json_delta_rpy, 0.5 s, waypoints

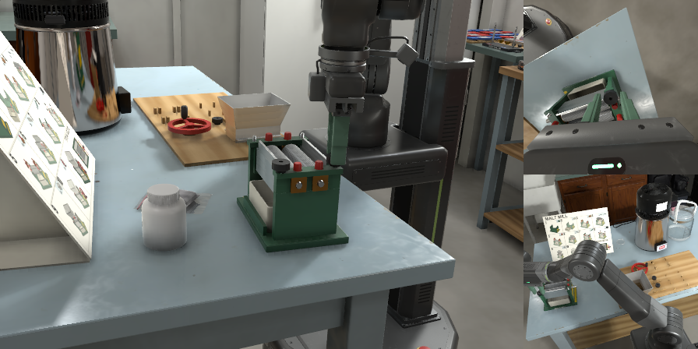R 414 520 975, 0 0 -100, 35 94 0, 34. Base. Camera 823 1241 1256, -35 -86 -36, -93 37 3

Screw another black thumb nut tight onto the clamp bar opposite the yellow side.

{"arm": {"position": {"x": -0.4, "y": 0.1, "z": 0.0}, "rotation": {"roll": -0.1, "pitch": 0.2, "yaw": 63.8}, "grip": 0.17}, "base": {"forward": 0.1, "left": 0.0, "turn_left": 0.0}}
